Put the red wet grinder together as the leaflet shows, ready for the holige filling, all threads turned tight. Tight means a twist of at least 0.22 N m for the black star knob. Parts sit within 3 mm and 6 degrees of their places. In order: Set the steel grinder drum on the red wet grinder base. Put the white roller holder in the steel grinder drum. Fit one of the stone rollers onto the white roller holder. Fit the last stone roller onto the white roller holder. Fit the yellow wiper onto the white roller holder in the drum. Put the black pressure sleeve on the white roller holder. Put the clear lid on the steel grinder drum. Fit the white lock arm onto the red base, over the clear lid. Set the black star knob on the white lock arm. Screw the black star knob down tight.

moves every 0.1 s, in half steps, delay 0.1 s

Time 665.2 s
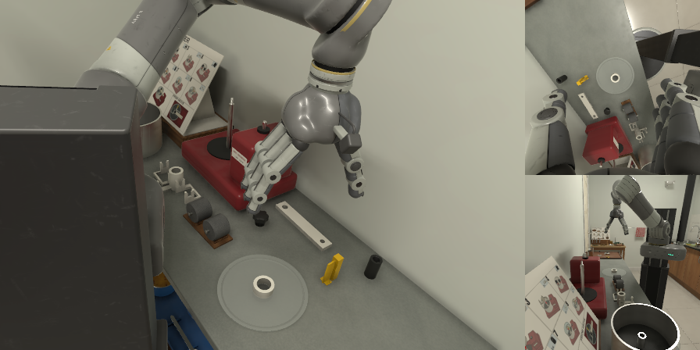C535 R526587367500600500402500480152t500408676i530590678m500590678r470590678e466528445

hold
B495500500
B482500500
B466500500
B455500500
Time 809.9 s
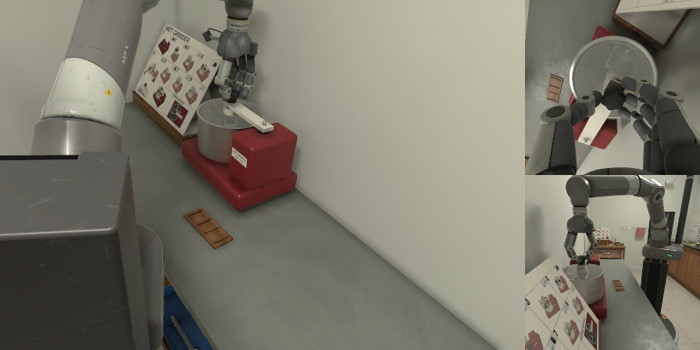C535 R488605505500600500564500577038t500470676i530523676m500531678r470523676e441530418

R503500498500610500500t500512497i500498500m500489498r500498500
R503500498500608500500
R503500498500608500500
R505500497500608500500t500509497m500490498e479530515
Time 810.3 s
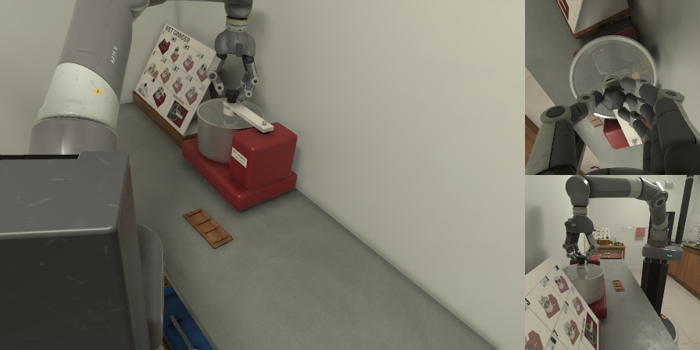C535 R487605505500600500600500503037t500471676i530521676m500531678r470521676e436535421

R505500497498608501500t500507498i500501500m500491498r500501500
R504500495498610501500t500506499i500502501m500492499r500502501
R504500495500610500500t500506499i500503501r500503501
R502500496500610500500
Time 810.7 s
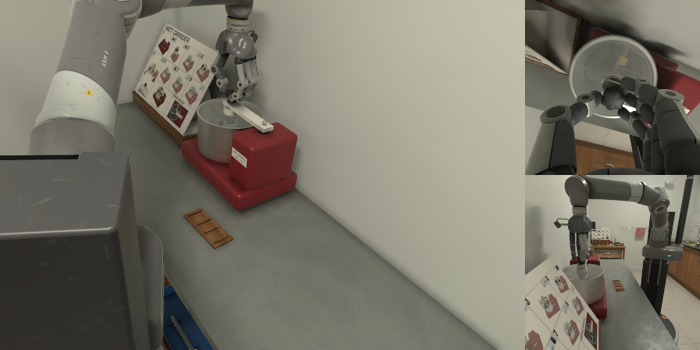C535 R488605505499600500576501435038t500470676i530522677m500531678r470522676e433541423

R501502497498612501500t500507498m500494498e483542518
R501502497498614501500t500506498i500501500
R501502497500614500500i500501500r500501500
R501500497500614500500
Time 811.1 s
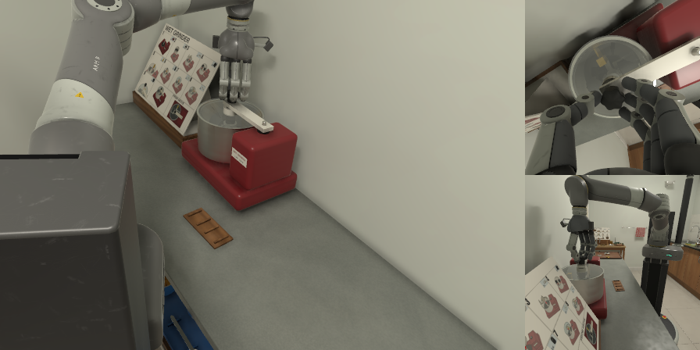C535 R488605505500600500489500401038t500469676i530524677m500530678r470524677e428551428

R501500497498614501500t500507498m500493499
R501502497498614501500t500510497i500498499m500492498r500499499e500548516
R501500497500614500500t500511497m500491498r500498499
R502500499500584500500
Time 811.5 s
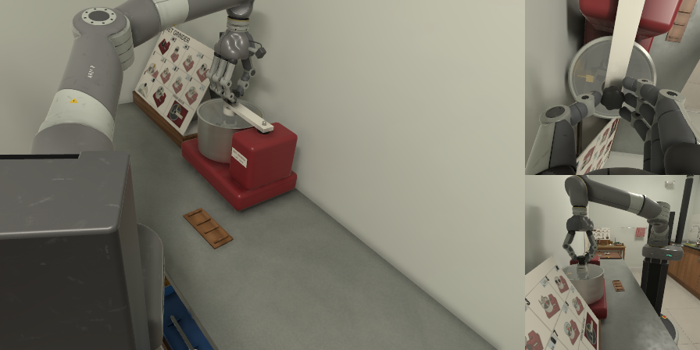C535 R488605505500600500416500445038t500469676i530523677m500530678r470524677e428561431

R501500497500536500500t500511497r500498500
R499500498i500499500
Rt500510497
Rt500509498
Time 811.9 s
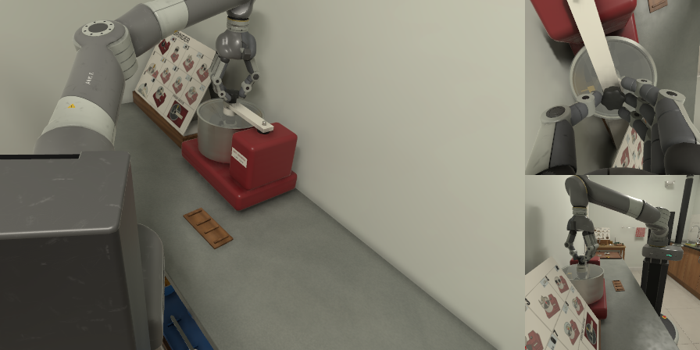C535 R488605505500600500405500470037t500470676i530522676m500531678r470522676e428562431

R499500498500496500500t500504499m500496499
R499500498500492500500t500499500i500501500m500501500r500501500
R499500498500484500500t500498500i500502500m500502500r500502500
R500500500500472500500t500497500i500504500m500503500r500504500
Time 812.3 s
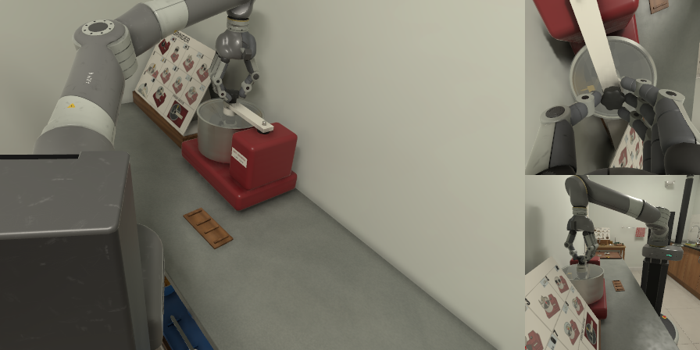C535 R488605505500600500406500466040t500469676i530522677m500532678r470522677e428562431

R500500500500444500500t500496500i500505500m500504500r500505500
R500500500500410500500t500495500i500508501r500508501
R499498498500390500500t500497500i500508501m500501500r500508501e503462489
R499498498500386500500m500499500
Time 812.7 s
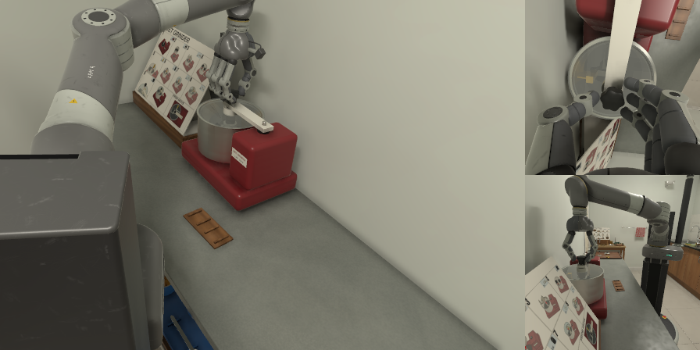C535 R488605505500600500445500416048t500464676i530530677m500535679r470530677e428555429

R500500500500386500500i500504501r500504501
R500500500500386500500
R500498500502386499500
R500498500502386499500r500501500e511466487
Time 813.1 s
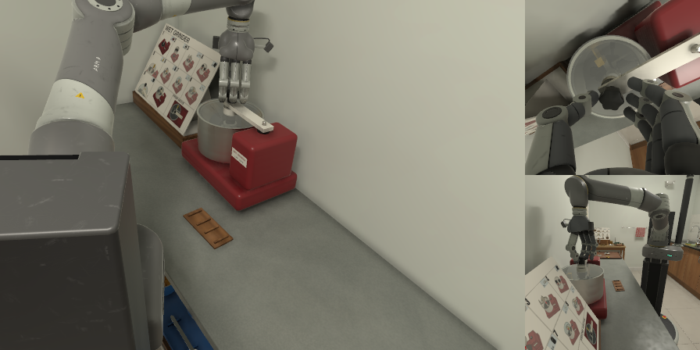C535 R488605505499600500530500405047t500464676i530534678m500534679r470533678e430545425

R500500500500388500500
R500500500500392500500
R500498500500392500500
R501498497500392500500
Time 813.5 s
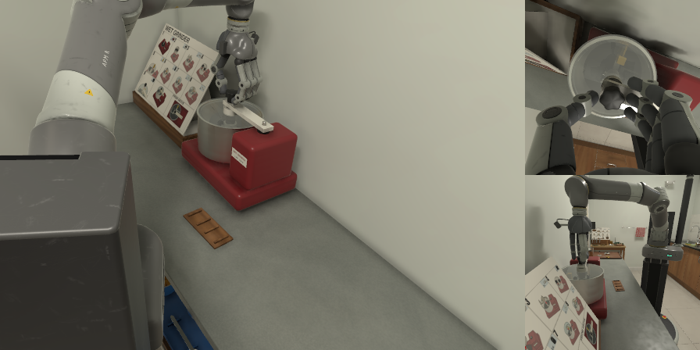C535 R488605505499600500592500461047t500464676i530534678m500534679r470534678e435538422

R502500499502392499500e516474488
R500500500502392499500
R500500500500392500500
R500498500500392500500
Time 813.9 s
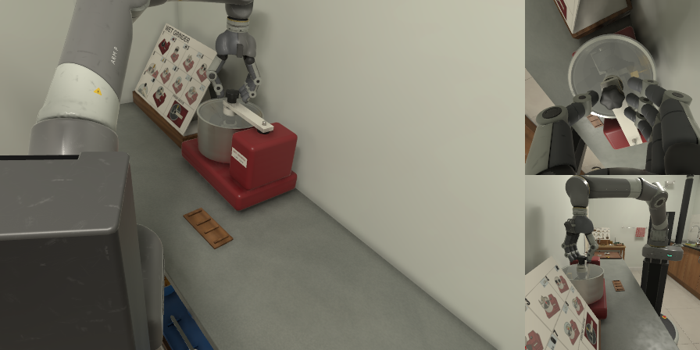C535 R488605505500600500594500533047t500464676i530534678m500534679r470534678e437533420

R500500500500392500500
R498500501500392500500e520486490
R500500500500392500500
R500498500500394500500
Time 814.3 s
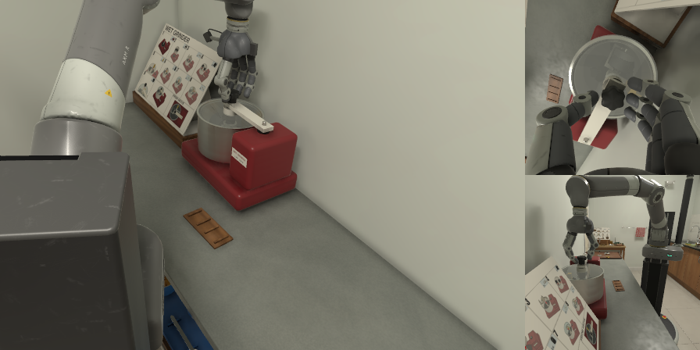C535 R488605505500600500528500596047t500464676i530534678m500534679r470534678e444528417

R500498500500392500500
R500500500500394500500
R500500500500396500500
R500500500500396500500e517492494
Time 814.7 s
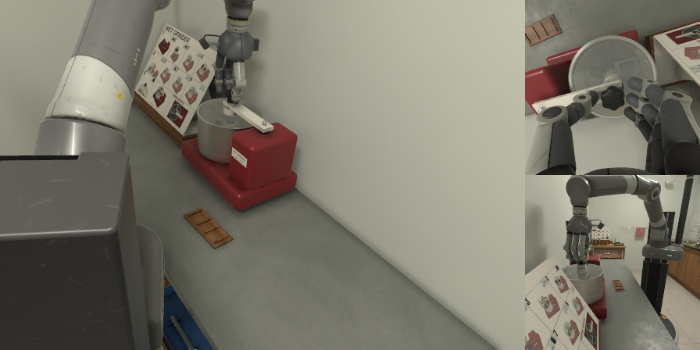C535 R488605505500600500449500586047t500464676i530534678m500534679r470534678e450525414

R499498498500396500500
R499500498500398500500
R500500500500398500500
R500500500500398500500
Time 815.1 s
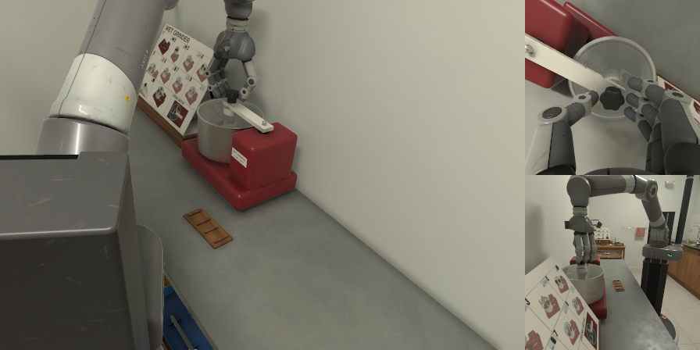C535 R488605505500600500405500532047t500464676i530534678m500534679r470534678e453524413

R500500500500398500500
R499500498500410500500
R500500500500450500500
R500500500
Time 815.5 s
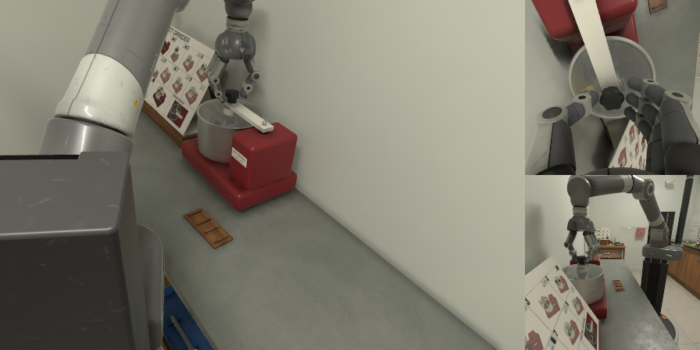C535 R488605505500600500408500462047t500464676i530534678m500534679r470534678e459523411

hold
R499500498500500500500
hold
hold
hold
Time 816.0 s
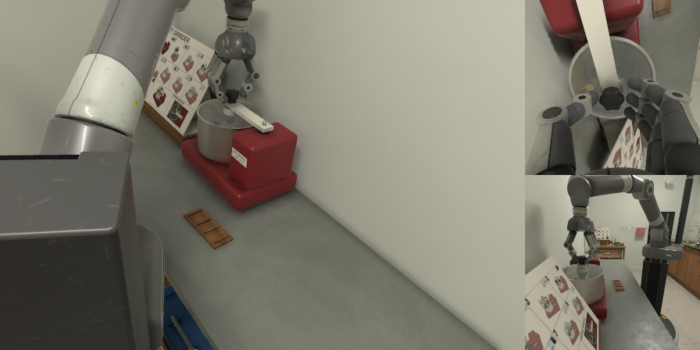C535 R488605505500600500408500461047t500464676i530534678m500534679r470534678e459523411

R500500500500504500500t500502500i500498500m500497500r500498500
R500500500500510500500t500506500i500495500m500494500r500495500
R500500500500522500500
R500500500500536500500t500506500i500495500m500495500r500495500e487504505
R500500500500564500500t500505499i500498500m500497499r500498500
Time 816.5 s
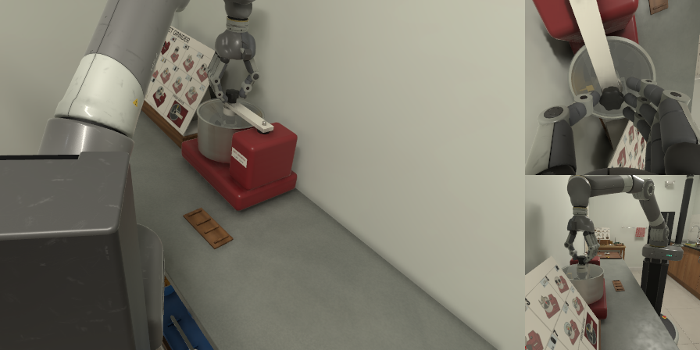C535 R488605505500600500404500473040t500467676i530529678m500530679r470530678e457523412

R498500501500590500500t500515495i500494498m500491497r500494498
R498500501500602500500t500523491i500490497m500486496r500490497
R500500500500604500500t500520492i500492497m500487496r500492497
R498498501500602500500t500519494i500494499m500485496r500494499
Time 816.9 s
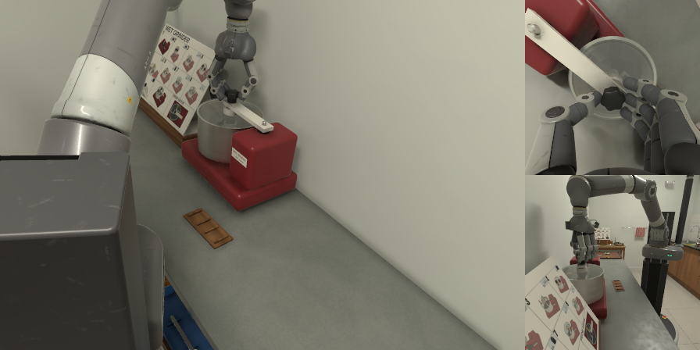C535 R488605505500600500405500532037t500470675i530524677m500531678r470524676e454524413

R497498502500604500500t500515495i500498500r500499500
R499498503500604500500t500513497i500501501m500485497r500501501e472510512
R499498503499602498500t500511497i500502501m500488498r500502501
R499498503499604498500t500509498i500503501m500489498r500503501
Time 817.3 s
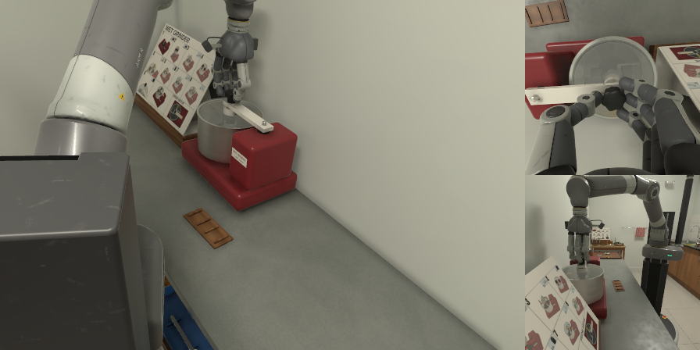C535 R488605505499600500466500594037t500471675i530519676m500531678r470520676e447526415

R501500502500606500500t500508498i500503501m500490498r500503501
R503500501500606500500t500507498i500503501m500491498r500503501
R503500501499608498500t500506499i500503501r500503501
R503500501499608498500m500492498e473524514
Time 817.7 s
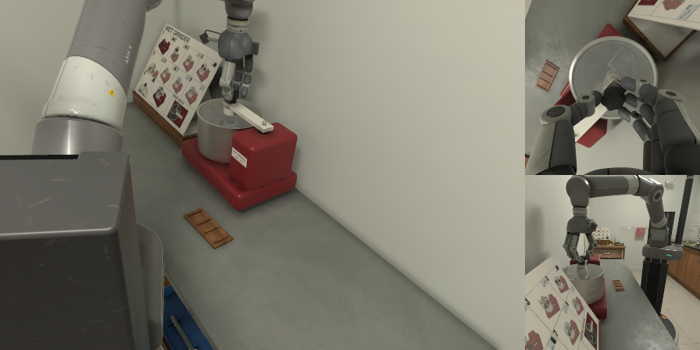C535 R488605505499600500546500589038t500470676i530522677m500531679r470523677e442529417

R504500500500608500500t500506498m500491498
R503500498500608500500t500506498i500501500r500501500
R503500498500610500500
R503500498500610500500t500507498e477528516
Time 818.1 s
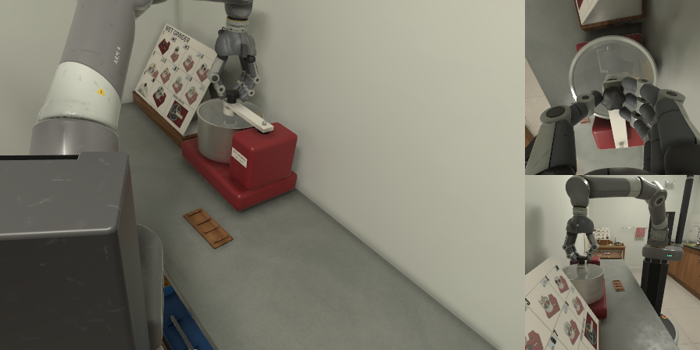C535 R488605505500600500597500525038t500469676i530524677m500531679r470525677e437534420

R502500496498608501500t500508498i500499500m500490498r500499500
R502500496498608501500t500510498
R502500496500608500500
R502500496500608500500e477532516
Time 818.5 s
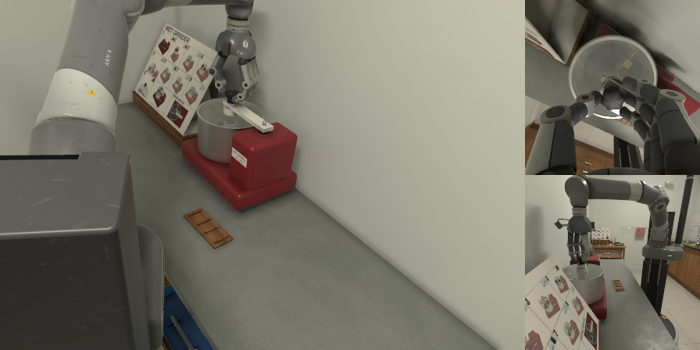C535 R488605505500600500583501444038t500469676i530524677m500530679r470524677e433540423

R502500496500610500500t500508498m500491498
R501500497498612501500t500508498i500501500m500493498r500501500
R500500496498614501500t500506498
R501500497500614500500t500505498i500502500m500494498r500502500e489544516
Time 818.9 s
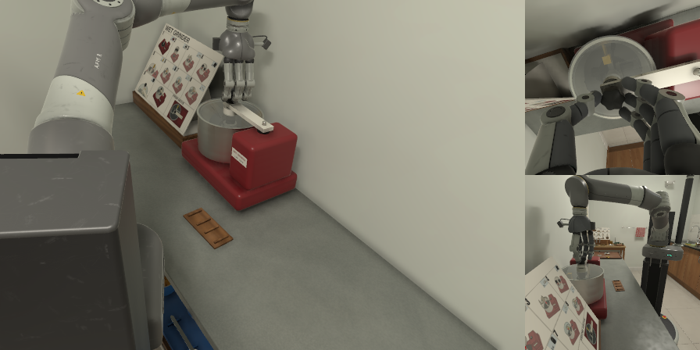C535 R488605505500600500512500401038t500469676i530524677m500530679r470524677e429548427

R501500497500614500500
R501500497498614501500t500506498m500493498
R501500497498614501500t500510498i500499500m500491498r500499500
R501500497500614500500t500513496i500497499m500490497r500497499
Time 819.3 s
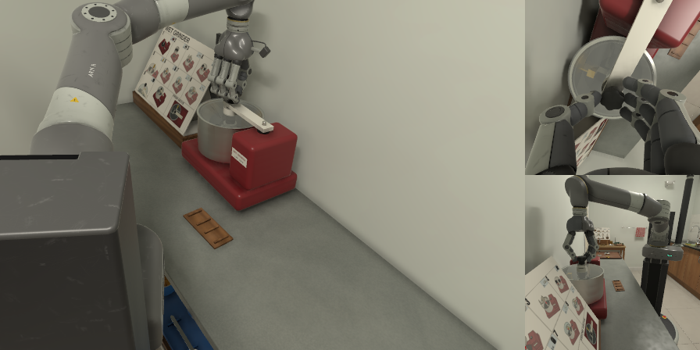C535 R488605505500600500431500428038t500469676i530525677m500530679r470526677e428557430

R499500498500582500500t500514496i500496499m500489497r500496499
R499500498500536500500t500513496
Rt500512497
Rt500510497i500500501m500490498r500500501
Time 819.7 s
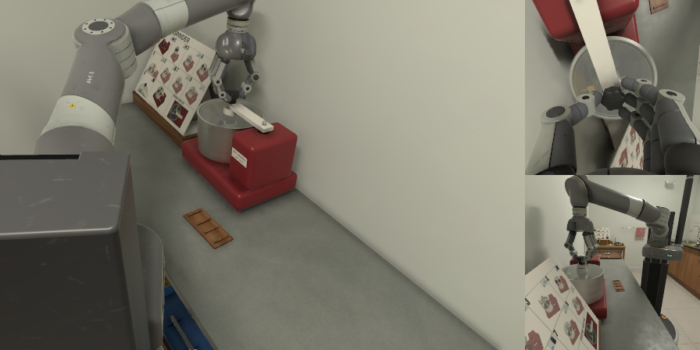C535 R488606505500600500405500469037t500470676i530522677m500531678r470522676e428561431

Rt500508497i500501500m500491498r500501500
R499500498500496500500t500504499m500496499
R499500498500492500500t500499500i500500499m500499500r500500499
R499500498500482500500t500499500i500501500m500502500r500501500e503500501
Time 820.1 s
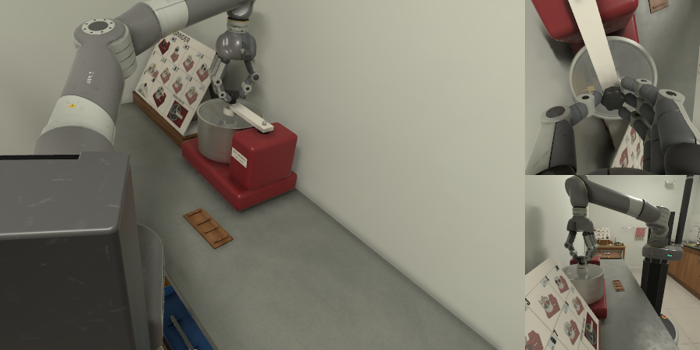C535 R488605505500600500406500467039t500469676i530522677m500531679r470523676e428561431

R500500500500472500500t500498500i500503500m500503500r500503500
R498500501500446500500t500497500i500505500m500504500r500505500
R500498500500414500500t500495500i500509501m500504500r500508501
R499498498500396500500t500495499i500508501m500501499r500508501
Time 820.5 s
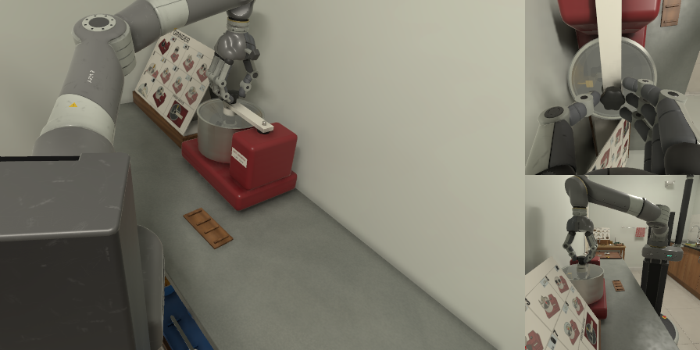C535 R488606505500600500428500431046t500466676i530527677m500535679r470527676e428557429

R500498500500392500500t500497499i500506501
R500500500500392500500t500499500i500504501r500504501e503464489
R500500500500392500500t500501500m500499500
R500500500502392499500
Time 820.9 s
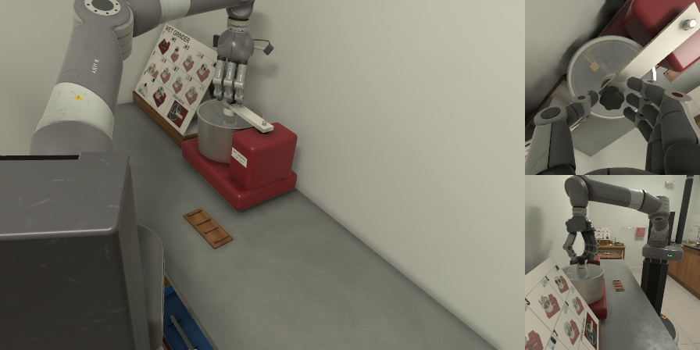C535 R488606505499600500504500400048t500463676i530533678m500535678r470533678e430548427

R500500500502392499500
R499498498500392500500
R500498500500392500500e516472488
R502498499500392500500
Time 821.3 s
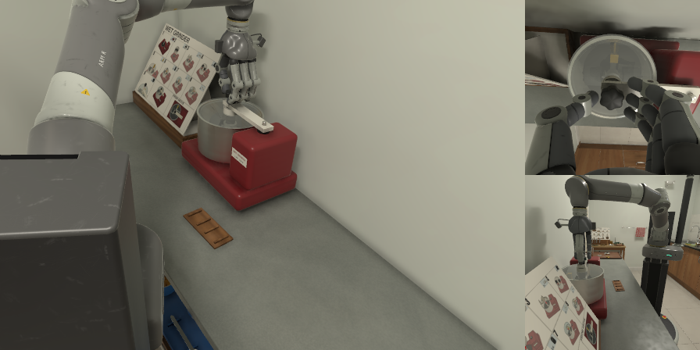C535 R488605505500600500570500428047t500464676i530534678m500534678r470534678e432541424

R500500500500392500500
R500498500500392500500
R500500500500392500500
R500500500500392500500e519478489
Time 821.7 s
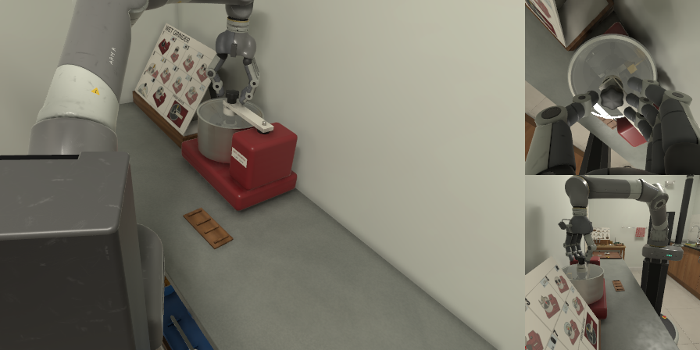C535 R488606505500600500599500515047t500464676i530534678m500534678r470534678e438534420

R500500500500392500500
R500500500500392500500
R500500500501392502500
R500498500501392502500e522486489
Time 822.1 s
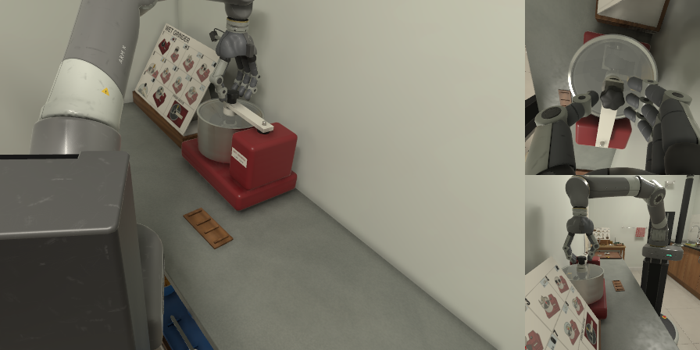C535 R488606505500600500554500584047t500464676i530534678m500534678r470534678e443529418

R500498500500394500500
R498500501500394500500
R500500500500396500500
R500498500500396500500
